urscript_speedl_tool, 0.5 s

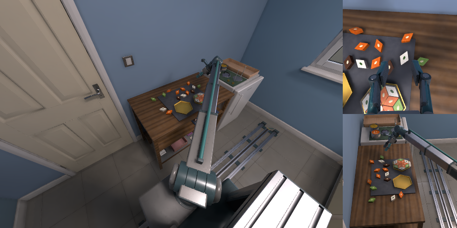R 284 610 1056, -44 80 42, 73 4 68, 47. Base. Camera 1629, 0 75 66, 100 0 0

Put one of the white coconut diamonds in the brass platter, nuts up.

speedl(in_tool([0.022, 0.010, 0.041, 0.01, 0.06, -0.07]), a=5)
rq_move(130)
set_base([0.000, 0.000, 0.000])
